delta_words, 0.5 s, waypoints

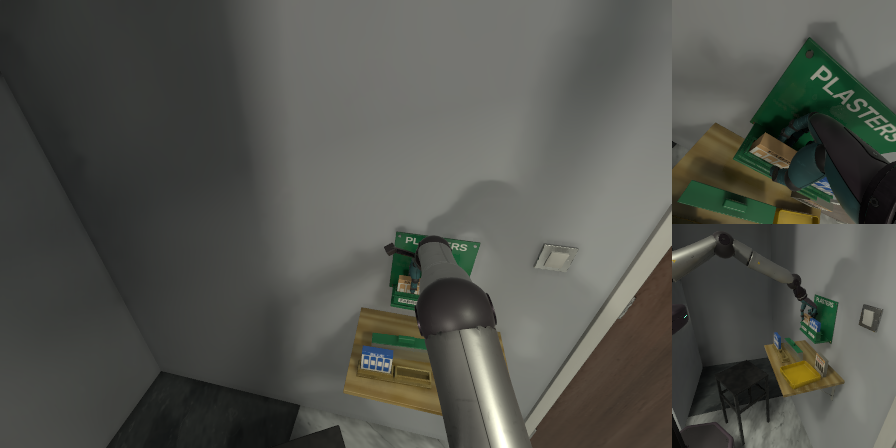R 233 705 705, -6 100 -4, 25 5 97, 35, tips 15 22 125, 24 72 126, 6 71 125, -10 40 62, -22 39 56. Base. Camera 1787, 0 57 82, 100 0 0

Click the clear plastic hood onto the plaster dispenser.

R left 1 up 47 near 6 close 8t500508498i499496499m500498499r500500503l501500502 B500500500
